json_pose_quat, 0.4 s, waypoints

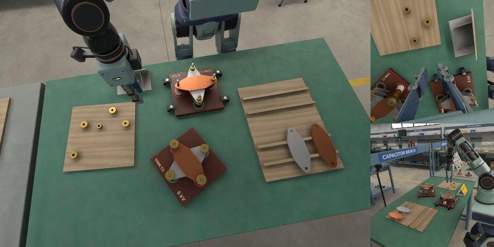R 413 -332 143, 0 1 -100, -100 1 0, 27. Base. Camera 696 -217 602, -33 3 -94, 17 98 -3
{"arm": {"position": [0.413, -0.332, 0.143], "rotation": [0.003, -0.703, 0.712, 0.006], "gripper": 0.027}, "base": [0.000, 0.000, 0.000]}

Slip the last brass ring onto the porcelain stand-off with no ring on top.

{"arm": {"position": [0.442, -0.479, 0.127], "rotation": [0.003, -0.703, 0.712, 0.000]}}
